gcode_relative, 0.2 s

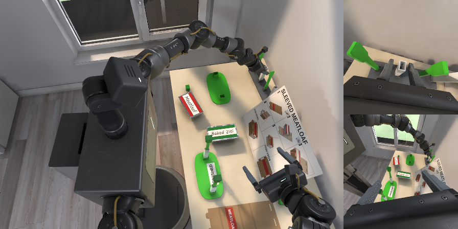R 487 -65 464, -24 82 -52, 88 41 23, 110. L 714 584 113, 70 14 -70, 19 -98 0, 39. Camera 248 -298 1183, -5 49 -87, 100 0 -6

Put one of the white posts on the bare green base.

T2 G91 G1 X2.5 Y0.5 Z-2.9 A0.0 B-0.2 C0.2 S38.8
